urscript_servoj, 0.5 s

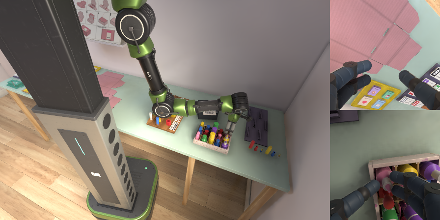R joints 88 8 97 31 -94 112, 139 -661 67, -13 4 -99, -96 25 13, 14, tips 0 -16 145, 12 15 146, -12 16 147. L joints 18 -8 131 -50 -101 -108, 378 428 194, 17 23 -96, -28 94 17, 39, tips 0 29 145, 12 -27 146, -12 -27 146. Torso joints 651. Base. Camera -541 -443 792, 73 15 -67, 19 -98 -1
servoj([1.5275, 0.1415, 1.6861, 0.5407, -1.6372, 1.9554]) # right
rq_move(226) # right
set_thumb([0.000, -0.016, 0.145]) # right
set_index([0.012, 0.015, 0.146]) # right
set_middle([-0.012, 0.016, 0.147]) # right
servoj([0.3145, -0.1323, 2.2945, -0.8787, -1.7587, -1.8904]) # left
rq_move(176) # left
set_thumb([0.000, 0.029, 0.145]) # left
set_index([0.012, -0.027, 0.146]) # left
set_middle([-0.012, -0.027, 0.146]) # left
set_torso([0.651])
set_base([0.000, 0.000, 0.0000])

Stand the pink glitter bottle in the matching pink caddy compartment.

servoj([1.5366, 0.1664, 1.7950, 0.5677, -1.7529, 2.0233]) # right
rq_move(186) # right
set_thumb([0.000, -0.029, 0.146]) # right
set_index([0.012, 0.028, 0.147]) # right
set_middle([-0.012, 0.029, 0.147]) # right
set_index([0.012, -0.028, 0.146]) # left
set_middle([-0.012, -0.028, 0.146]) # left
set_base([0.000, 0.000, 0.0002])
